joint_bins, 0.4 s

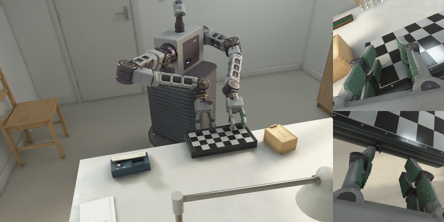R joints -13 100 -1 133 47 -82 99, 475 -483 21, 39 -52 -76, -73 -67 9, 56. L joints 91 -21 -109 52 -140 17 -112, 635 -436 73, 53 -76 -38, -82 -57 0, 40. Torso joints 129. Camera 1016 -1469 831, -53 66 -53, 81 58 -8

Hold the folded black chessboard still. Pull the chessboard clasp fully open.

149 131 106 129 129 132 127 128 127 128 128 127 127 128 128 92 128
